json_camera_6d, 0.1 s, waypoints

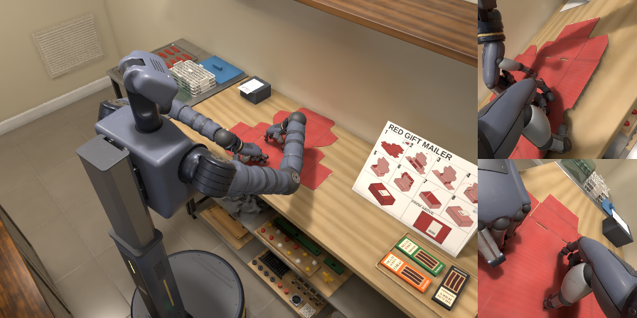R 157 -58 1703, 6 70 71, -69 -49 54, 57, tips 8 -2 124, 13 96 126, 6 44 71, -10 41 63, -21 39 57. L 67 33 1640, 12 69 71, -95 29 -13, 31, tips 18 -14 107, 16 -77 107, 6 -43 75, -10 -40 67, -21 -39 60. Base. Camera 1975, -5 -71 -70
{"right": {"position": [0.157, -0.058, 1.703], "rotation": [-0.722, 0.520, -0.456, -0.690, -0.487, 0.535], "gripper": 0.057, "thumb": [0.008, -0.002, 0.124], "index": [0.013, 0.096, 0.126], "middle": [0.006, 0.044, 0.071], "ring": [-0.010, 0.041, 0.063], "little": [-0.021, 0.039, 0.057]}, "left": {"position": [0.067, 0.033, 1.640], "rotation": [0.295, 0.659, -0.692, -0.948, 0.292, -0.127], "gripper": 0.031, "thumb": [0.018, -0.014, 0.107], "index": [0.016, -0.077, 0.107], "middle": [0.006, -0.043, 0.075], "ring": [-0.010, -0.040, 0.067], "little": [-0.021, -0.039, 0.060]}, "base": [0.000, 0.000, 0.000]}

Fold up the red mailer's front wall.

{"right": {"position": [0.158, -0.046, 1.710], "rotation": [-0.727, 0.503, -0.468, -0.685, -0.485, 0.543], "gripper": 0.058, "thumb": [0.015, -0.003, 0.125], "index": [0.015, 0.097, 0.126], "middle": [0.006, 0.044, 0.073], "ring": [-0.010, 0.040, 0.064], "little": [-0.021, 0.040, 0.058]}, "left": {"position": [0.060, 0.037, 1.631], "rotation": [0.297, 0.662, -0.688, -0.943, 0.317, -0.101], "gripper": 0.027, "thumb": [0.015, -0.018, 0.106], "index": [0.016, -0.078, 0.107], "middle": [0.006, -0.043, 0.075], "ring": [-0.010, -0.040, 0.067], "little": [-0.021, -0.039, 0.060]}, "base": [0.000, 0.000, -0.001]}
